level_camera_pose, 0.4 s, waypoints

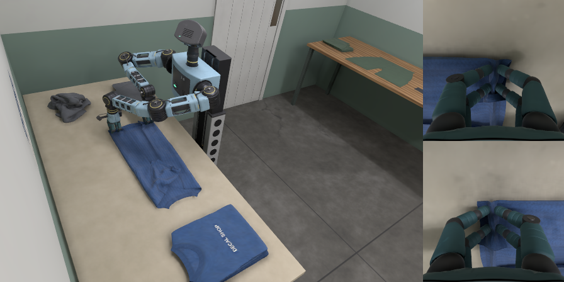R -265 1132 1491, 0 100 0, 55 0 -83, 5, tips 19 -13 129, 19 8 128, -19 11 128, -19 -11 128. L -444 1132 1377, 0 100 0, -56 0 83, 5, tips 19 12 129, 19 -9 127, -19 -10 128, -19 10 128. Base. Camera 1148, 7 64 77, 99 -12 0
R434783623500600500555500417005t500500500i500500500m500500500r500500500 L389783594500600500444500583005t500500500i500500500m500500500r500500500 B500500500

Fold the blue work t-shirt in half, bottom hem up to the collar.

R435783621500600500555500417003t500504500i500494499m500493498r500508498 L390784593500600499444500583000t500487494i500521490m500522489r500478489
